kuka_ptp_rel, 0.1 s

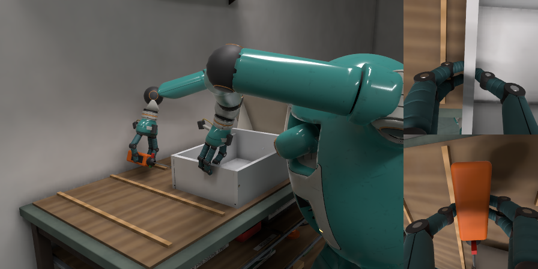R joints 67 90 -65 76 112 -61 137, 527 -510 81, 25 20 -95, -72 -61 -32, 35, tips 0 -24 145, 12 28 146, -12 28 146. L joints 125 3 -90 90 -95 60 -23, 314 -257 114, 21 -26 -94, -77 -64 1, 8, tips 0 11 144, 12 -14 146, -12 -14 145. Torso joints 452. Base. Camera 503 799 480, -15 -96 -24, -99 16 -3

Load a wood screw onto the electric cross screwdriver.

R: GRIP(20.4)
L: GRIP(0.0)
